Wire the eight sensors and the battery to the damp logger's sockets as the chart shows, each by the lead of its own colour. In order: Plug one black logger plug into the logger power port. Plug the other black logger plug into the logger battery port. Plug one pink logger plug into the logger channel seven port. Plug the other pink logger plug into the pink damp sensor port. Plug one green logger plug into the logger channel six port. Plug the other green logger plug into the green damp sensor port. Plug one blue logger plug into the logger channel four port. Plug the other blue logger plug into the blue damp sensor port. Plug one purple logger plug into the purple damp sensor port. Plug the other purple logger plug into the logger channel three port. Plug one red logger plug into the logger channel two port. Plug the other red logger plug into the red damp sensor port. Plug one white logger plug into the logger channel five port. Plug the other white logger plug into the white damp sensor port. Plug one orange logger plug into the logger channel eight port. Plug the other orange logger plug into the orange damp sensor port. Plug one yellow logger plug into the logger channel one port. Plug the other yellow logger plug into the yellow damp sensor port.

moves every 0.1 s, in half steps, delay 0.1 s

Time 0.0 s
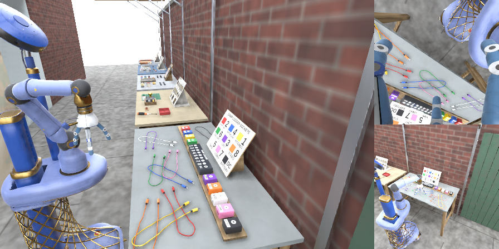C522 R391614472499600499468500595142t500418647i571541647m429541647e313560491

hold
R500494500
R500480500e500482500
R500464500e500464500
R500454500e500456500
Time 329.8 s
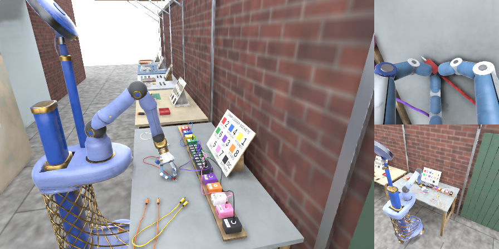C522 R476694518534582454451557566011t500483632i512504632m490503632e437567525

R502504498i499503500m501502500
R502498498t500504498i495501497m505499496
R502488498m505499496
R500476500t500504498i495499497m505498497
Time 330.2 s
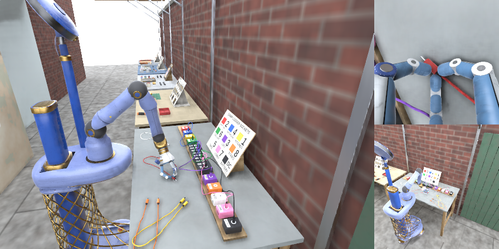C522 R476694518534582454451557566008t500484631i511505631m492504632e436566525

R500460502i494498497m506498497
R500450500
R500454500t500503499i493498496m507497495
R500470500i492497496m508497495
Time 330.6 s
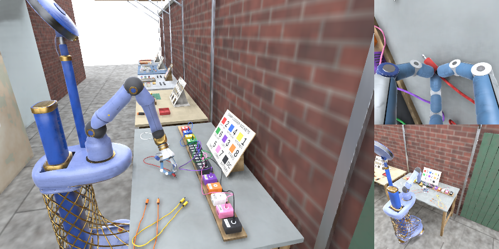C522 R476685518534582454452557566006t500487630i510504632m492503632e429558525

R500484500t500504499i491497495m509496494
Ri490496494m510496493
Rt500504498i489496493m511495492
Rt500504498i488496492m512495491
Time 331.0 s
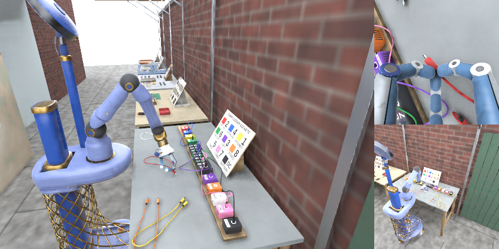C522 R476682518534582454452557566003t500490629i510503632m492502632e428557525

Ri488496492m513495491
R500498500t500504498i487495491m514495490
R498482502505504497500t500505498i486495490m515495489
R493460503510508492500m515494488
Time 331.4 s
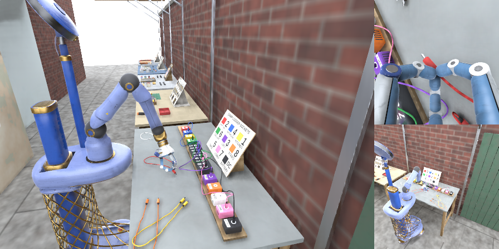C522 R476681518534582454452557566002t500491629i509502632m492501633e426556525

R487426504519514487500t500506497i485494489m516494488
R482398507527518487500i484494488m517493487
R478380508532524492500t500507496i483493487m518493486
R480376508533526500500t500508495i482493486m519492485
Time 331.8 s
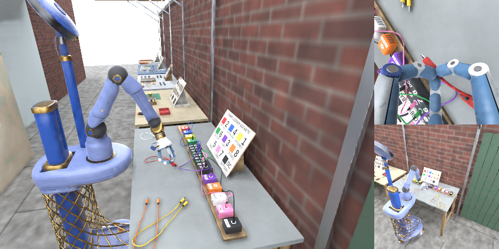C522 R473664520537585463465549580001t500491630i509502633m492502633e402542526

R486380508532526512500t500509495i482493485m519492484
R490388510532526524500t500509494i481492484m520491483
R489384514532528533500t500509494i480492483m521491482
R484372517534532535500
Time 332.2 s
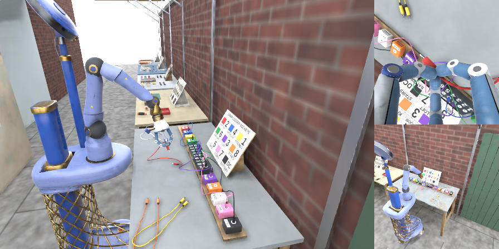C522 R469638522521595477480527594001t500492630i509502633m492502634e385537529

R481362517533538531500t500510494
R479356514530542526500
R479354514526544521500
R477352514523546517500t500510493i480491482m521490481
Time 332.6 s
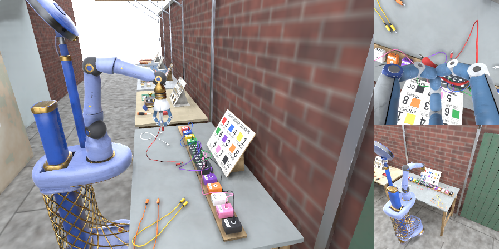C522 R464608526498600497506503600000t500492630i509502634m492502634e384537529

R478352510522548512500
R478350508523548507500
R479350502525548499500
R480352496527548489500
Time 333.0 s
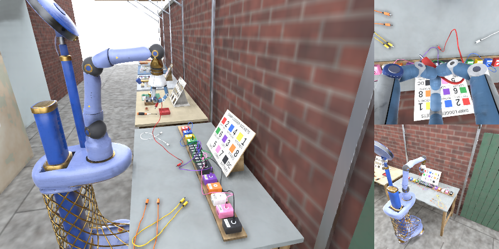C522 R459576529496599515541488590000t500492630i509502634m492502634e384537528

R483356491530544479500
R486362487532540472500
R488384488530536469500
R491412492528532473500
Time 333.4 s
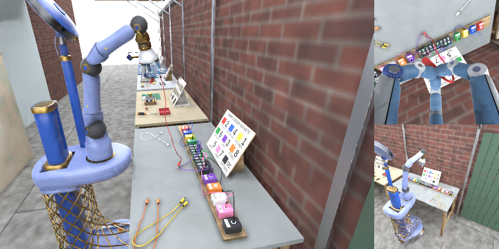C522 R457545527521592533563461568000t500492630i509502634m493502634e381537527

R498460500524526492500
R507510505519520516500
R514562511514514535500
R515602517508508544500
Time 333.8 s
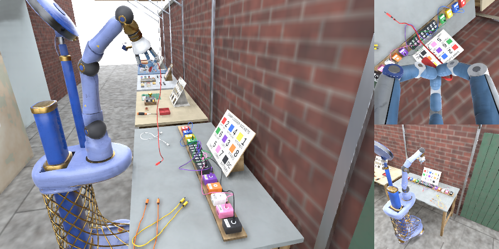C522 R457541528527587541574453549000t500492630i509502634m492502634e382537527

R516626523502504543500
R517636528497502536500
R518638532493500525500
R519640538491498517500
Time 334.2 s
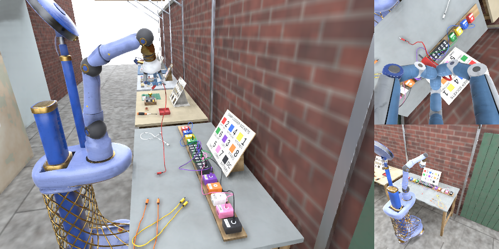C522 R460569534502591542586477546000t500492630i509502634m492502634e384537527

R522638547491496506500
R526636554488496498500
R527632558490498488500
R527628562492498480500
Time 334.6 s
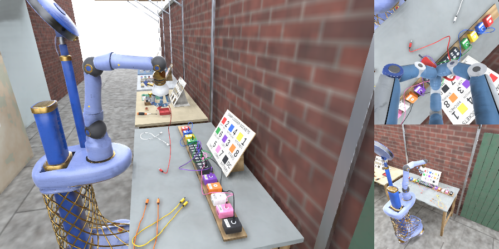C522 R465600544497593535585484550000t500492630i509502634m493502634e386537528

R530626567494498468500
R533620570500500455500
R537610570507500444500e493500503
R544602568512502439500
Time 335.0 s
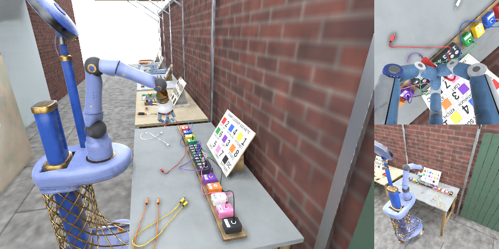C522 R472628559519592535578465552000t500492630i509502634m492502634e386538529

R551588555513502445500
R552572545509502455500
R558558540507504465500e622566365
R579548546508504471500e642594377
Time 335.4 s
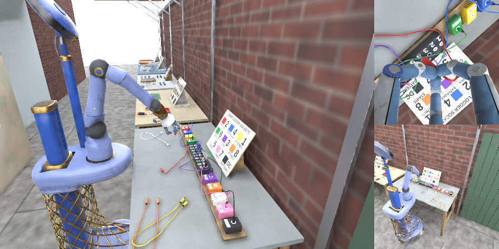C522 R481645571547578541561438549000t500492630i509502634m493502634e397541520

R603544557508502477500e641606434
R604552555505502487500e623596487
R592556542e597580513
R569552523e571566512
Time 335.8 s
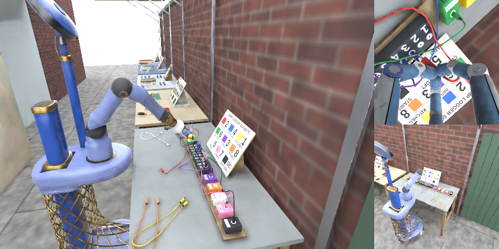C522 R503658584558569544551427546000t500492630i509502634m492502634e431564507

R549550511
R532540504
R520524500
R508510500
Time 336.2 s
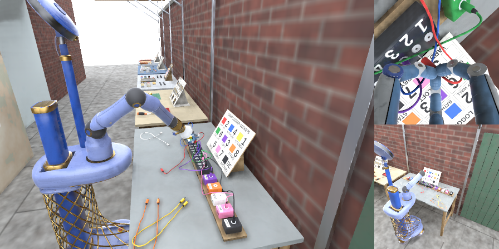C522 R512667586559568544551427545000t500492630i509502634m492502634e439574508

R504502499
hold
hold
hold
